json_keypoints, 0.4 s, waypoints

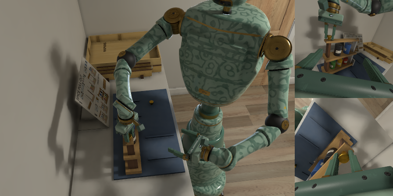R 539 -182 311, 0 0 -100, 100 6 0, 26. L 455 20 330, 0 -99 -11, -100 0 -1, 110. Base. Camera 1071 305 1250, -58 -41 -70, -55 84 -3
{"right": {"points": [539.3, -182.8, 430.7, 516.3, -183.9, 310.7, 562.6, -180.9, 310.7]}, "left": {"points": [454.3, 139.0, 343.3, 389.5, 19.6, 330.0, 519.5, 19.8, 330.7]}, "base": [0.0, 0.0, 0.000]}

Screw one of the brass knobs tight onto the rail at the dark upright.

{"right": {"points": [539.3, -181.9, 431.2, 508.9, -184.3, 311.0, 571.1, -180.3, 311.4]}, "base": [0.0, -0.1, 0.000]}
